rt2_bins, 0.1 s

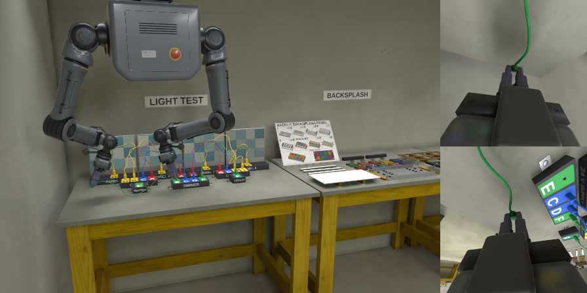R 257 -115 104, -15 -22 -96, 84 -55 0, 12. L 303 266 103, -4 42 -90, -100 -9 0, 12. Base. Camera -1308 265 595, 91 -37 -21, -38 -93 -2

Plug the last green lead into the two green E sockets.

0 134 124 135 139 120 114 255 133 115 136 112 126 137 255 128 128 128
